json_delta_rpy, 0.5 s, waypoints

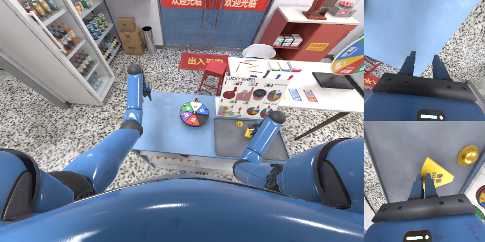R 405 -493 61, 0 0 -100, 99 17 0, 11. L 653 223 164, 0 0 -100, -23 97 0, 44. Base. Camera 97 -3 809, 50 -2 -87, -3 -100 0

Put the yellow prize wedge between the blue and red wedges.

{"right": {"position": {"x": 35.6, "y": 92.4, "z": 55.4}, "rotation": {"roll": -3.3, "pitch": -3.9, "yaw": 15.3}, "grip": 0.00}, "left": {"position": {"x": -0.2, "y": 0.3, "z": 0.1}}, "base": {"forward": 0.0, "left": -0.2, "turn_left": 0.0}}
